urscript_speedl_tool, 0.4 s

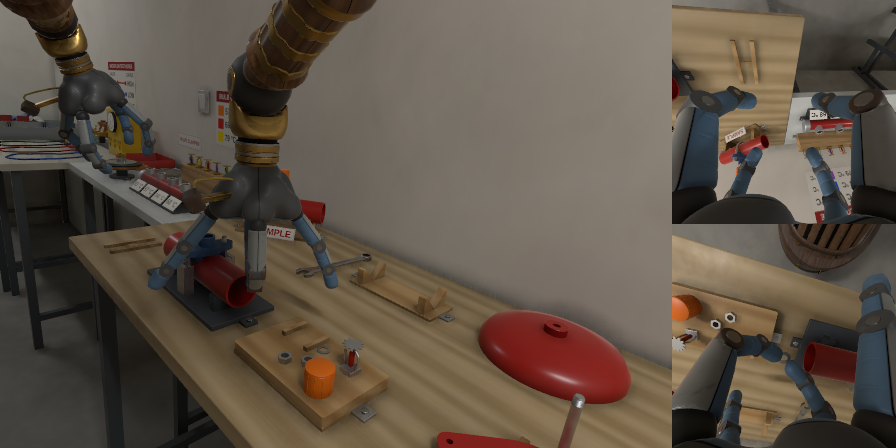R -100 269 555, 0 100 0, -25 0 97, 12, tips 0 -16 162, 132 0 169, 0 16 161, -121 0 174. L -481 151 924, 18 91 38, -98 19 0, 110, tips 0 65 179, 64 0 179, 0 -65 179, -65 0 178. Base. Camera 1238, 3 29 96, 100 -9 0

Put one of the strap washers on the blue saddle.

speedl(in_tool([0.061, 0.251, -0.074, 0.00, 0.00, 0.00]), a=5) # right
rq_move(255) # right
set_thumb([0.000, 0.000, 0.000]) # right
set_index([0.000, 0.000, 0.000]) # right
set_middle([0.000, 0.000, 0.000]) # right
set_ring([0.000, 0.000, 0.000]) # right
speedl(in_tool([-0.001, 0.000, 0.001, 0.00, 0.00, 0.00]), a=5) # left
rq_move(111) # left
set_thumb([0.000, 0.000, 0.000]) # left
set_index([0.000, 0.000, 0.000]) # left
set_middle([0.000, 0.000, 0.000]) # left
set_ring([0.000, 0.000, 0.000]) # left
set_base([0.000, 0.000, 0.000])
